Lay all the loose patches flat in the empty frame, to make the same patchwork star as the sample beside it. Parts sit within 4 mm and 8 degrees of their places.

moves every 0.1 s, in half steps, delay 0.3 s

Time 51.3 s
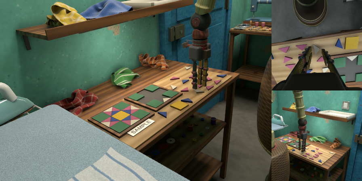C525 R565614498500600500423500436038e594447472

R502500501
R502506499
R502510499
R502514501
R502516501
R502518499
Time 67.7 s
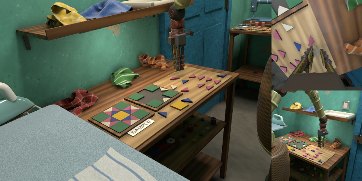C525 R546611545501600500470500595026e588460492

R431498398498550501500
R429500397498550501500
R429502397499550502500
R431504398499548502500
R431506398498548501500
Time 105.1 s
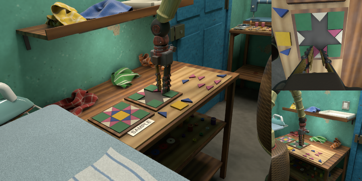C525 R525617501500600499428501570026e573460471

hold
hold
R502496501500498500510
R502496501500498500509
hold
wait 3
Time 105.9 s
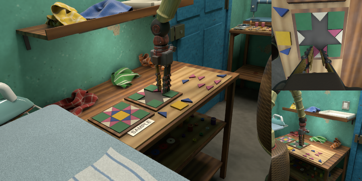C525 R524617501500600499428501569027e573460471

R502492499
R502482499
R510476501
R525478507502502501500
R548484513
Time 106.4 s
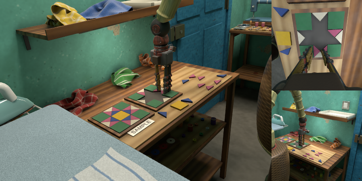C525 R524617501501600499428501569035e574459471

R573484520500504500500
R592486526498504499500
R600488528500504500500
R598492527500506500500
R596498527
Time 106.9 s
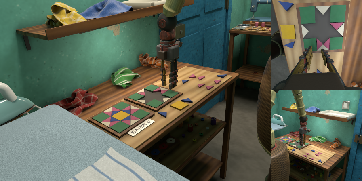C525 R537612505500600499429500571035e583452474

R592504526501504498500
R587508524501504498500
R569508519501504498500
R547506511
R526502505
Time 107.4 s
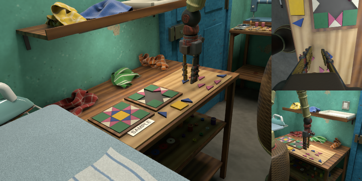C525 R562612512499600499432500573035e596448480

R512500501
hold
hold
hold
hold
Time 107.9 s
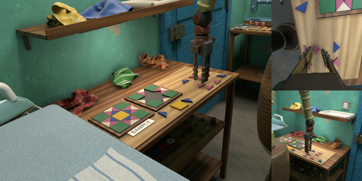C525 R571614514500600499433501574035e599448482

R502506501
R502516501
R504522501
R502518501
R502512501
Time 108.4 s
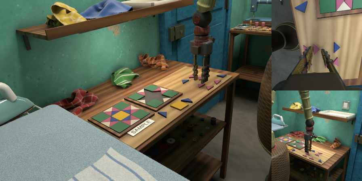C525 R571615514500600499433501574035e598450483

R502506501
R502502499
hold
hold
hold
